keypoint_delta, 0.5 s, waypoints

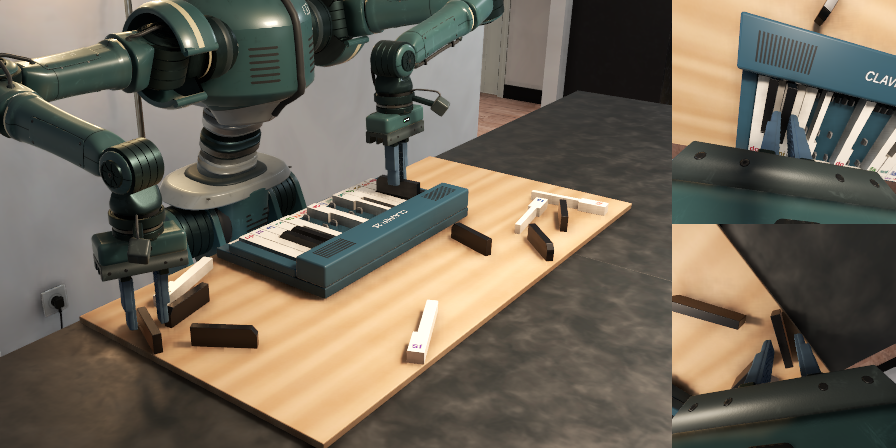R -253 540 951, -1 100 0, -89 -1 -45, 30. L 105 502 1377, 5 100 -4, -63 0 -78, 11. Base. Camera 587, 0 40 92, 100 1 0

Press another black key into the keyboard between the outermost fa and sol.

R500500500473501487526501514 L502510498504500511490500494 B500500500
